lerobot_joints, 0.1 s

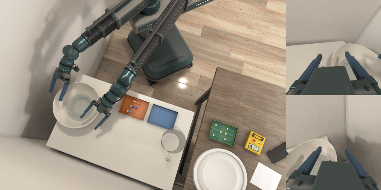R joints 73 67 60 30 -34 -15, 330 -844 118, 51 -71 -48, -86 -42 -30, 80. L joints -59 224 203 25 -32 -9, 540 -738 117, 25 -84 -48, -86 -42 29, 80. Torso joints 564. Camera 785 -556 1203, -23 11 -97, 43 90 0
{"right_j1.pos": 72.6, "right_j2.pos": 67.1, "right_j3.pos": 59.9, "right_j4.pos": 30.3, "right_j5.pos": -33.5, "right_j6.pos": -15.4, "right_grip.pos": 100, "left_j1.pos": -58.7, "left_j2.pos": 224.0, "left_j3.pos": 202.8, "left_j4.pos": 24.9, "left_j5.pos": -32.1, "left_j6.pos": -9.4, "left_grip.pos": 100, "t1.pos": 564.5}

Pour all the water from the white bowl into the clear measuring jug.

{"right_j1.pos": 72.7, "right_j2.pos": 66.8, "right_j3.pos": 59.6, "right_j4.pos": 30.8, "right_j5.pos": -33.4, "right_j6.pos": -15.7, "right_grip.pos": 100, "left_j1.pos": -58.6, "left_j2.pos": 223.5, "left_j3.pos": 202.3, "left_j4.pos": 25.1, "left_j5.pos": -31.9, "left_j6.pos": -9.6, "left_grip.pos": 100, "t1.pos": 536.7}
